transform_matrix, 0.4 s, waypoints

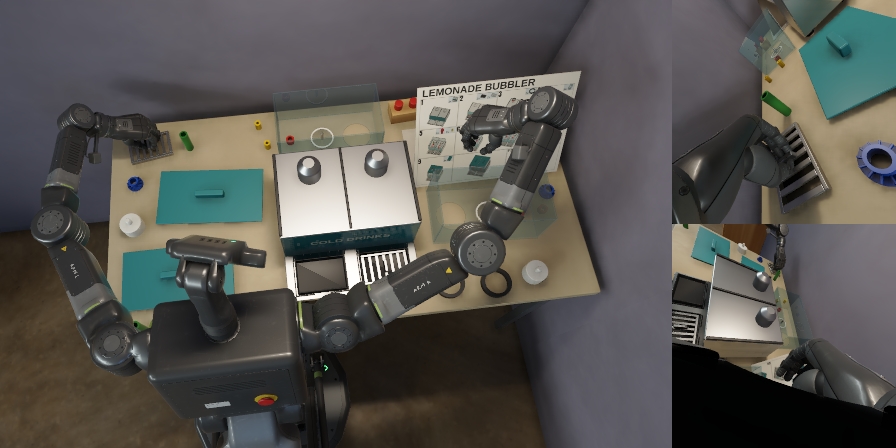R 440 -592 302, -4 -6 -100, 57 82 -7, 14, tips 15 32 124, 21 61 125, 4 62 125, -13 62 121, -28 64 109. L 709 246 26, 11 -7 -99, -14 99 -8, 6, tips 16 -38 122, 21 -58 124, 4 -60 124, -12 -61 122, -28 -63 109. Base. Camera -109 -192 1343, 36 -5 -93, -12 -99 1
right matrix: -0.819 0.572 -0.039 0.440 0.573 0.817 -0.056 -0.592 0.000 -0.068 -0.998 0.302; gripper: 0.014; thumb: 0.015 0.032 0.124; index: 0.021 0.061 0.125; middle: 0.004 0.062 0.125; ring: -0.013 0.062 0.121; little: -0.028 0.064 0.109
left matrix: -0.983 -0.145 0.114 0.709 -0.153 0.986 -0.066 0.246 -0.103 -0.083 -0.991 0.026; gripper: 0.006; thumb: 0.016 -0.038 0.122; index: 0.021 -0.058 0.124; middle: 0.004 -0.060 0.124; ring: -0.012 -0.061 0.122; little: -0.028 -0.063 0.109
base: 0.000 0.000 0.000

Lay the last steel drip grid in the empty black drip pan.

right matrix: -0.819 0.572 -0.038 0.440 0.573 0.817 -0.056 -0.592 -0.001 -0.068 -0.998 0.302; thumb: 0.015 0.032 0.125; index: 0.021 0.062 0.126; little: -0.027 0.064 0.109
left matrix: -0.983 -0.145 0.116 0.709 -0.153 0.986 -0.068 0.246 -0.104 -0.085 -0.991 0.029; gripper: 0.000; thumb: 0.016 -0.045 0.120; index: 0.021 -0.052 0.123; middle: 0.004 -0.057 0.124; ring: -0.012 -0.054 0.122; little: -0.028 -0.057 0.109
